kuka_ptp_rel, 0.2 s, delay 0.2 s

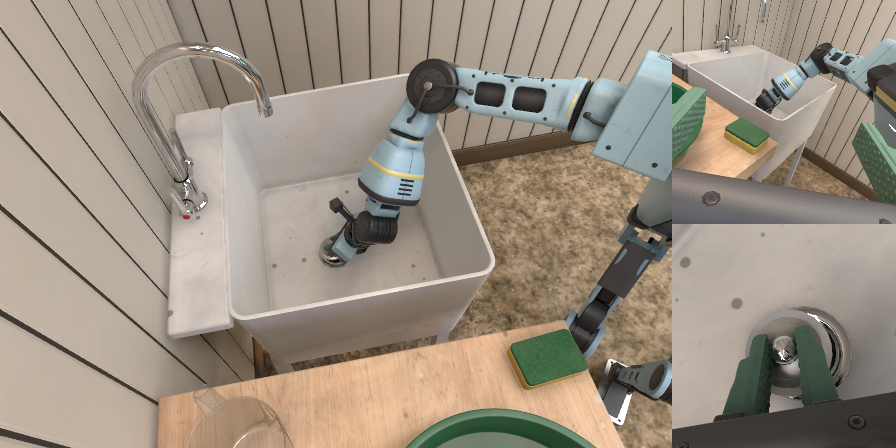R joints 60 85 -80 88 -145 51 126, 310 -721 613, 5 -60 -80, -100 -9 1, 19. L joints 92 35 -27 104 -49 70 -35, 458 86 1153, -22 -97 -7, -98 22 3, 110. Torso joints 337. Camera 754 -300 1619, -41 -37 -83, -58 81 -8

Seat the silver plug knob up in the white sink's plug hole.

R: PTP_REL {A1 -0.66, A2 -1.10, A3 -0.21, A4 -1.35, A5 -0.70, A6 -0.72, A7 0.79}
R: GRIP(0.9)
L: PTP_REL {A1 -0.02, A2 0.03, A3 0.03, A4 0.05, A5 0.01, A6 -0.01, A7 0.02}
